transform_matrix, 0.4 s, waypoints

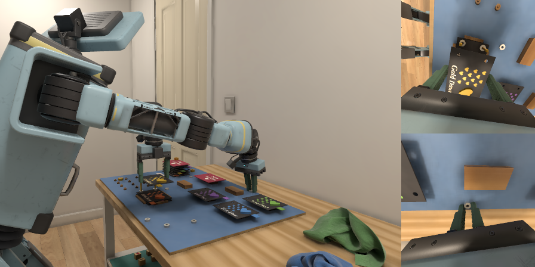R 712 -140 24, 22 7 -97, -25 97 1, 15. L 359 -16 87, 0 1 -100, 100 0 0, 87. Base. Camera -22 -947 358, 52 85 -11, 85 -53 1
right matrix: -0.944 -0.250 0.217 0.712 -0.241 0.968 0.067 -0.140 -0.227 0.010 -0.974 0.024; gripper: 0.015
left matrix: 0.002 1.000 -0.001 0.359 1.000 -0.002 0.010 -0.016 0.010 -0.001 -1.000 0.087; gripper: 0.087
base: 0.000 0.000 0.000

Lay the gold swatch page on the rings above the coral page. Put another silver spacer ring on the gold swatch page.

right gripper: 0.000
left matrix: 0.001 1.000 0.000 0.358 1.000 -0.001 0.009 -0.006 0.009 -0.001 -1.000 0.085; gripper: 0.079
